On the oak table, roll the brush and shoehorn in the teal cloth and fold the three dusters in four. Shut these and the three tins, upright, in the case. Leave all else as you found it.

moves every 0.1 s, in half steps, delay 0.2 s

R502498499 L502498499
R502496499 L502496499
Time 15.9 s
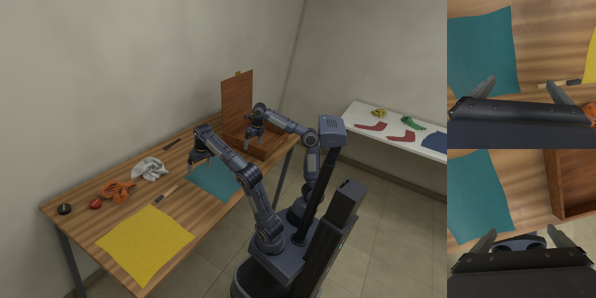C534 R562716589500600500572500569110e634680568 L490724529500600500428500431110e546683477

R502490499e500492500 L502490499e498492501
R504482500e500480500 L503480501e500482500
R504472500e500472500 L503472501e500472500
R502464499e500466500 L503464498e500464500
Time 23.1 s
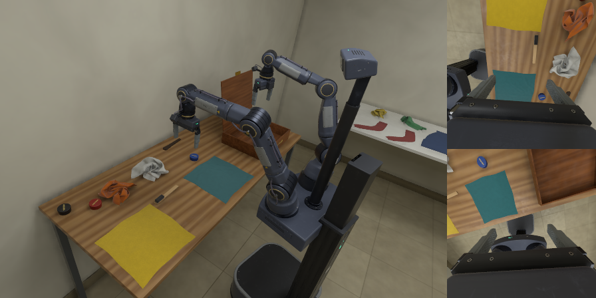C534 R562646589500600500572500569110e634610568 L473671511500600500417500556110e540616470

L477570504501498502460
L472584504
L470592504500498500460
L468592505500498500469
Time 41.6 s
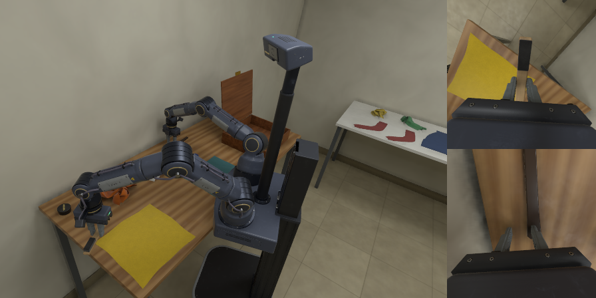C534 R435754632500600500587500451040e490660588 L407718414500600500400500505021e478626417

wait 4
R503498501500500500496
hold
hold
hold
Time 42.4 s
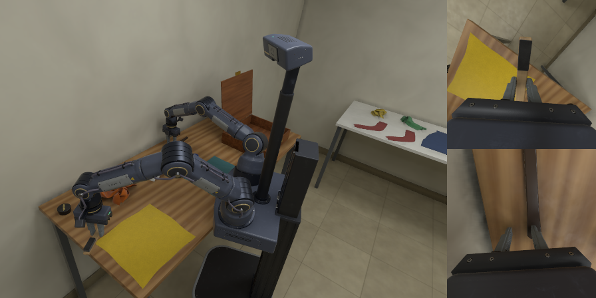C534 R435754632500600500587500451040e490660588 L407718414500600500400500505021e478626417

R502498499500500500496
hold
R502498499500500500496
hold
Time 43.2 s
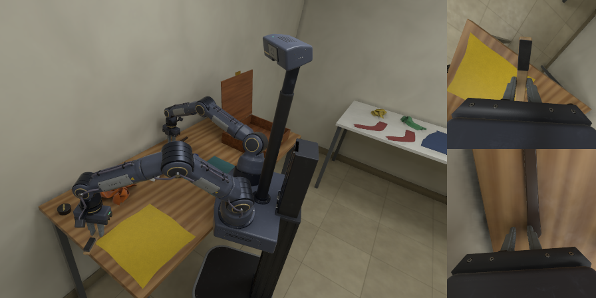C534 R435754632500600500587500451024e490660588 L407718414500600500400500505021e478626417

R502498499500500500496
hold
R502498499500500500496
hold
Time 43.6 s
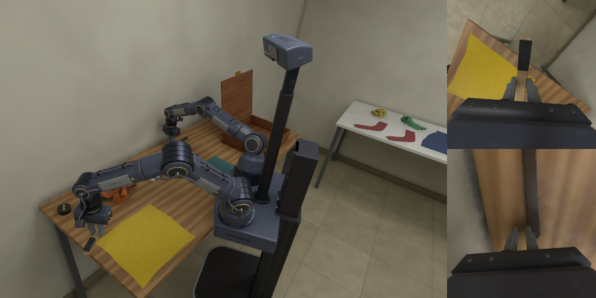C534 R435754632501600500587499451016e490660588 L407718414500600500400500505021e478626417

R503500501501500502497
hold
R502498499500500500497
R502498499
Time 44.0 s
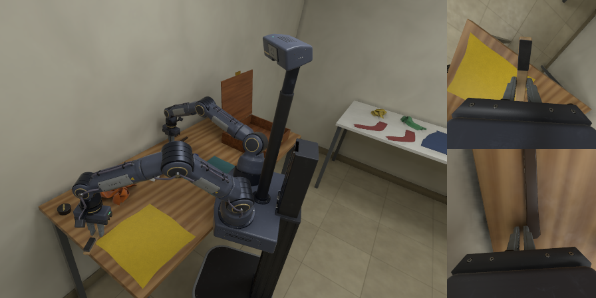C534 R435754632500600500587500451008e490659588 L407718414500600500400500505021e478626417

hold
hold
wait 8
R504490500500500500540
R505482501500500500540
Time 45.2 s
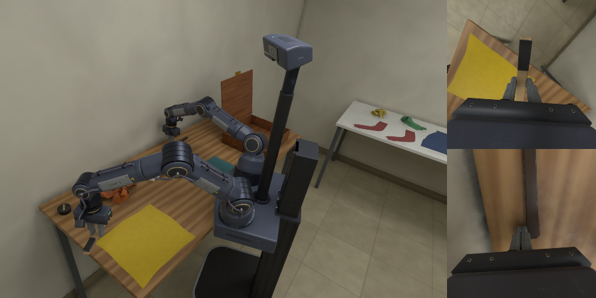C534 R435754632500600500587500451000e490660588 L407718414500600500400500505021e478626417

R509478504500500500540
R514482508500500500540
R519488512500500500540
R525494515500500500534
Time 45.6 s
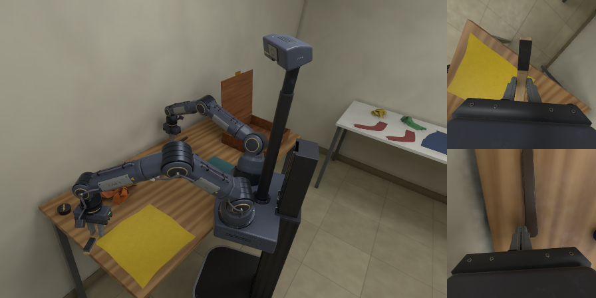C534 R436751632501600500587500451004e490658588 L407718414500600500400500505021e478626417

R529496518
R531498521
R529498522501498502500
R525498520
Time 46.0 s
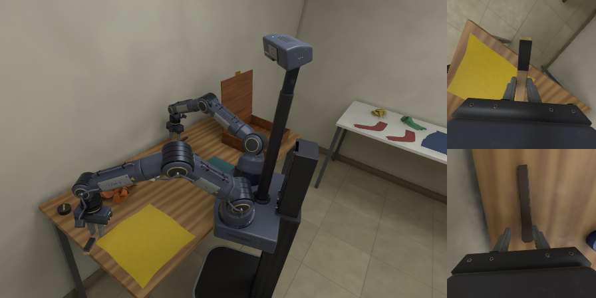C534 R441750636501600500587499451045e493655589 L407718414500600500400500505021e478626417

R520502514
R513506511
R509510508
R507510505
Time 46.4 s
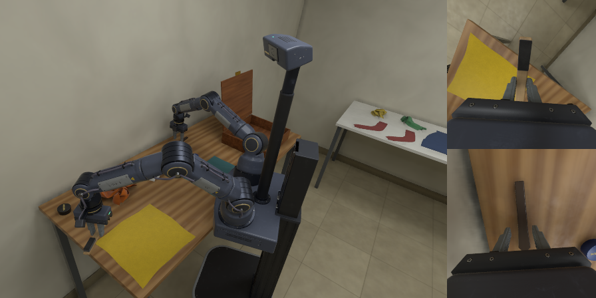C534 R446750640500600500588500452045e495653592 L407718414500600500400500505021e478626417

hold
R502502499
hold
hold
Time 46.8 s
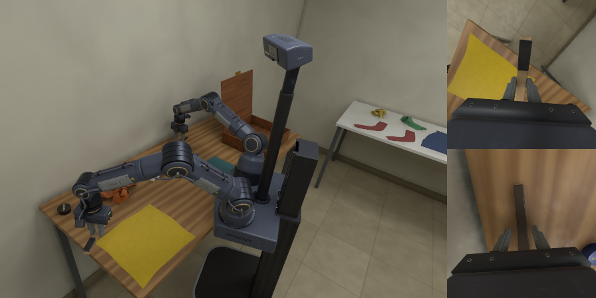C534 R447752641500600500588500452045e495654593 L407718414500600500400500505021e478626417

R502502499
R502506499
R502510499
R503510501
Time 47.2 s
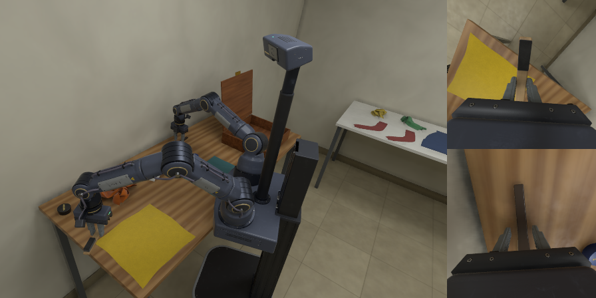C534 R447753640500600500588500452045e495654593 L407718414500600500400500505021e478626417

R503510501497500499500
R502508499
R502504499500500500500
hold
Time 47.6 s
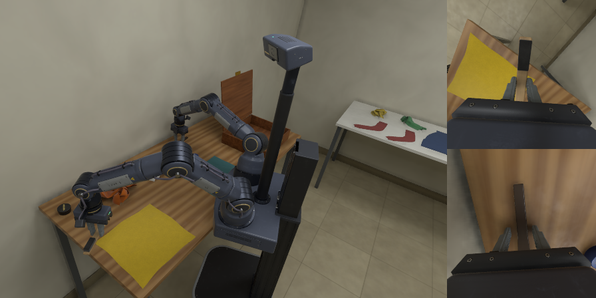C534 R447756641500600499588499452045e495657593 L407718414500600500400500505021e478626417

hold
R502498499500500500497
R502500499
hold
R503500501500500500497
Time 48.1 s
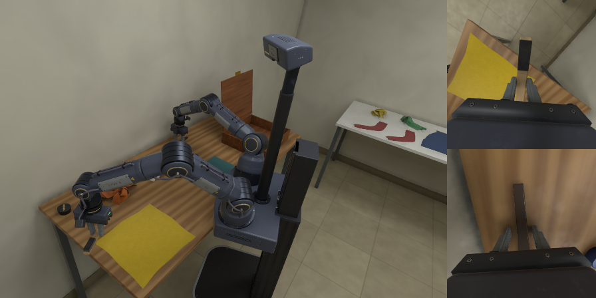C534 R447756640500600500588500452045e495657593 L407718414500600500400500505021e478626417

hold
R503500498500500500497
hold
R502498499500500500497
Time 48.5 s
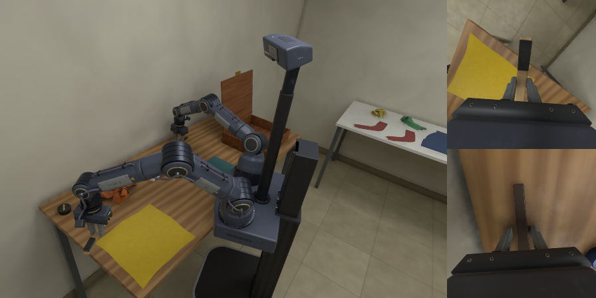C534 R447756641501600500588499452036e495657593 L407718414500600500400500505021e478626417

hold
R503498501500500500497
hold
hold
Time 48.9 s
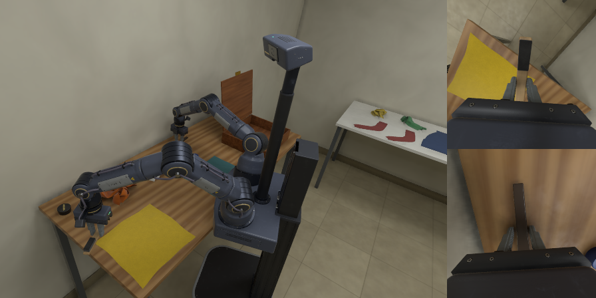C534 R447756640501600500588499452033e495657593 L407718414500600500400500505021e478626417

R502498499501500502497
hold
R502498499500500500497
hold
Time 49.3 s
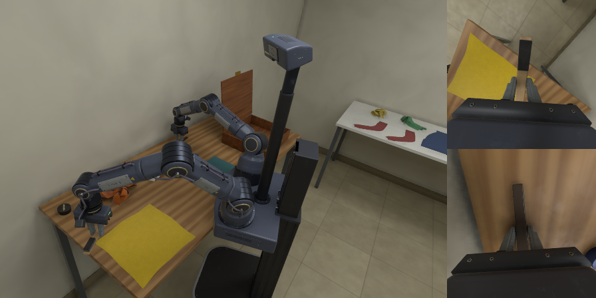C534 R447756640500600500588500452028e495657593 L407718414500600500400500505021e478626417

R502498499500500500497
R502498499500500500497
R502498499500500500497
hold
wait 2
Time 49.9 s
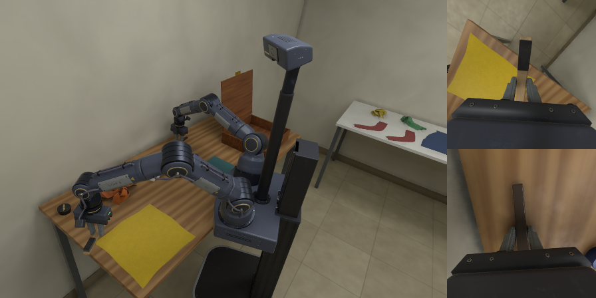C534 R447756640501600500588499452027e495657593 L407718414500600500400500505021e478626417

R505470497
R509442492499498503500
R516430484499488503500
R524436474500476500500
R529444467500468500500
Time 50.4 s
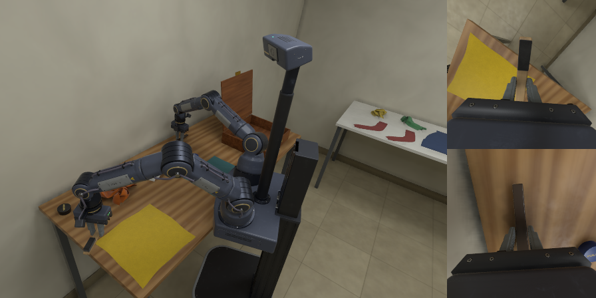C534 R448748639499600500588500453027e496652592 L407718414500600500400500505021e478626417

R534450459500462500500
R538458455500460500500
R539464452500460500500
R538472455500462500500
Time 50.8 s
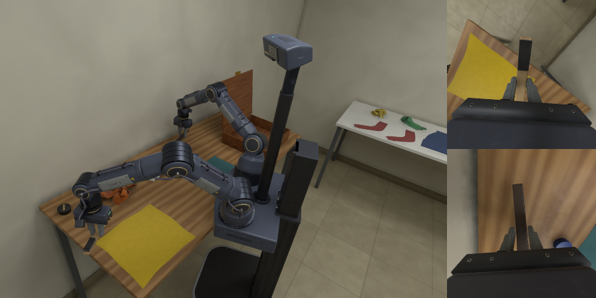C534 R454737632499600500597501476027e502637588 L407718414500600500400500505021e478626417

R538478455499462498500
R534484459499462498500
R532490463500462500500
R530492464500460500500
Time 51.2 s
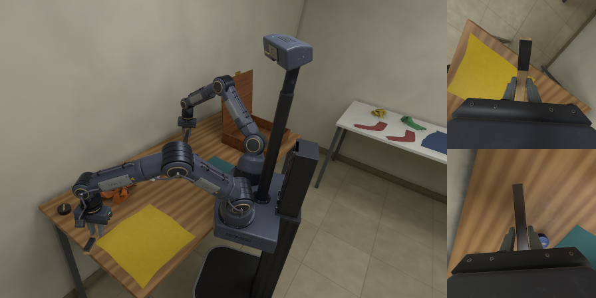C534 R462732621500600500600500508027e512624584 L407718414500600500400500505021e478626417

R528492468500462500500
R528492468500460500500
R526494469500462500500
R524496470499462498500
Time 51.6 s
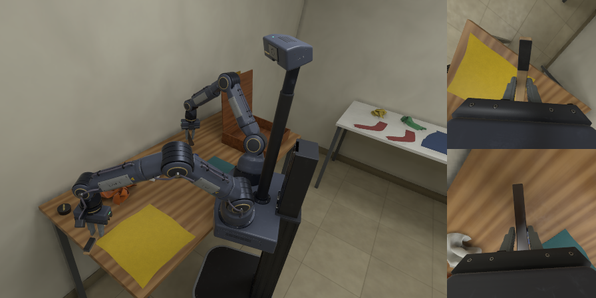C534 R467730615499600500594501533027e517620583 L407718414500600500400500505021e478626417

R525496472499462498500
R525496472500462500500
R525494472500462500500
R524496470500460500500
